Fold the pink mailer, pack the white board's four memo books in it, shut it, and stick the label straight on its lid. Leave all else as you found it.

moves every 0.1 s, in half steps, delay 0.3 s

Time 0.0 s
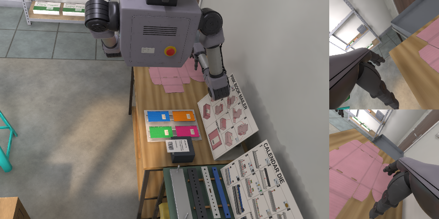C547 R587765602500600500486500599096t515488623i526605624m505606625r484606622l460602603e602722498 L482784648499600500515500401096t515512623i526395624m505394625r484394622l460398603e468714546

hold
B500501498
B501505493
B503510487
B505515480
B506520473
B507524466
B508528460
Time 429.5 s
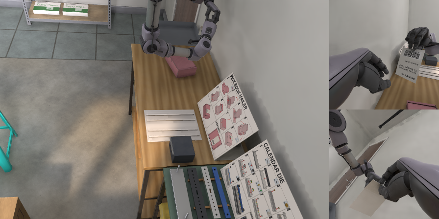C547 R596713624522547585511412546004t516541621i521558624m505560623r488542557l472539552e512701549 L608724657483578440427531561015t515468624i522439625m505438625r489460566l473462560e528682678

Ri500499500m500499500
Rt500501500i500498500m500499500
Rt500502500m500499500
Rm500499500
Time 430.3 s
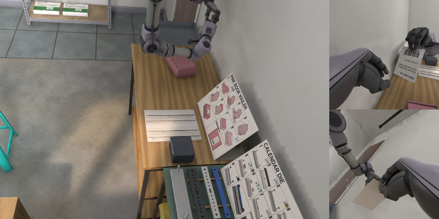C547 R596713624522547585511412546000t516543621i521556624m505558624r488543556l472540551e512701549 L608724657483578440427531561015t515468624i522439625m505438625r489460566l473462560e528682678

Rt499498501m500501501r500499501l500500501 L452498486501482504500i500501500
Rt500497501i500501500r500499502l500499502 L445498484501480504500
Rt500497501r500499503l500499503 L440498481502480506500m500501500
Rt499493502i500504501m500502501r500498509l501498507 L439498479502478506500t500499500
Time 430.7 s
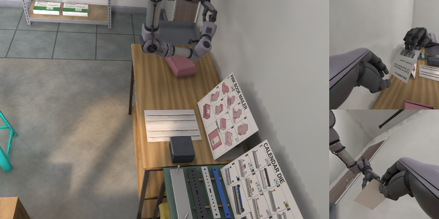C547 R596713624522547586511412546000t516542622i521555624m505557624r488543556l472540551e512701549 L600724655487578439421528554013t515467624i522439626m505439625r489460566l473462560e515691676

Rt499493502r500497507l501498506 L440496481501478504500
Rt499494502r500499505 L441498482501480504500
Rt500496500r500500502l500500502 L447498483501482504500
Rt500498500 L456498486502484503500
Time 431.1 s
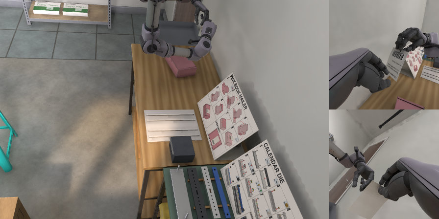C547 R596713624522547586511412546009t515535624i521559625m505559625r489540564l473538558e512701549 L587723651494579439412524540012t515467624i522440625m505440625r489460566l473462560e494698673

L466498488502488503500
L480498493500494503500
Rt501501500 L493500498498498501500
L500500500
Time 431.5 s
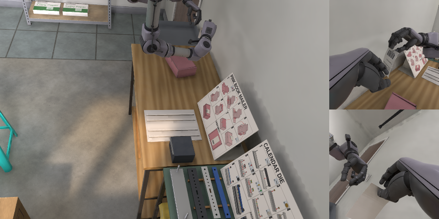C547 R596713624522547586511412546013t515531625i522559625m505560625r489540566l473538560e512701549 L578723647499580441407521529011t515466624i522440625m505440625r489460566l473462560e480699671

Rt501502499
hold
hold
Rt500501500
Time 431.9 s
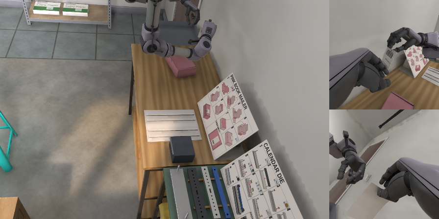C547 R596713624522547585511412546012t515533625i522559625m505560625r489540566l473538560e512701549 L577723647499580440406521528011t515466624i522440625m505440625r489460566l473462560e478699670

B499502498
Rt499501500 B498507491
B495516482
B493524473
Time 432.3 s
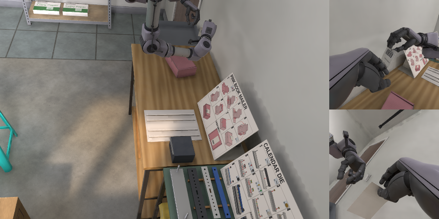C547 R596713624522547585512412546011t516534624i522559625m505560625r489540566l473538560e512701549 L577723647499580440406521529011t515466624i522440625m505440625r489460566l473462560e478699671

B491532464
B489539456
Rt500500501 B488546448
B487552441
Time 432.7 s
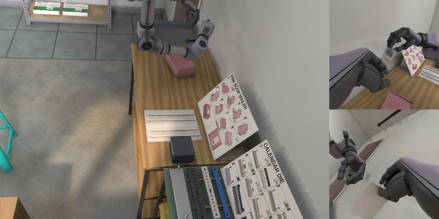C547 R593713623529547583515412545010t515535624i522559625m505560625r489540566l473538560e503701556 L575723648494580440409521536011t515466624i522440625m505440625r489460566l473462560e479699680

B485556436
B484562430
B484565427
B484567424
